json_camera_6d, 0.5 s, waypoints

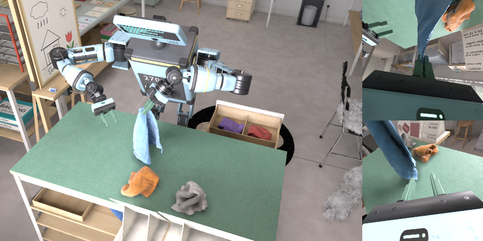R -343 11 1673, 49 83 -28, -84 35 -42, 38. L -164 -41 1495, -64 73 23, 40 57 -71, 3. Base. Camera 2019, 4 -78 -63
{"right": {"position": [-0.343, 0.011, 1.673], "rotation": [0.244, -0.442, -0.863, -0.838, 0.352, -0.418], "gripper": 0.038}, "left": {"position": [-0.164, -0.041, 1.495], "rotation": [0.659, 0.363, 0.659, 0.399, 0.574, -0.715], "gripper": 0.003}, "base": [0.000, 0.000, 0.000]}

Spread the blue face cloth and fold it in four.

{"right": {"position": [-0.293, 0.058, 1.674], "rotation": [0.251, -0.574, -0.780, -0.732, 0.414, -0.540], "gripper": 0.038}, "left": {"position": [-0.164, -0.048, 1.490], "rotation": [0.659, 0.364, 0.658, 0.397, 0.574, -0.716], "gripper": 0.000}, "base": [0.000, 0.000, 0.000]}
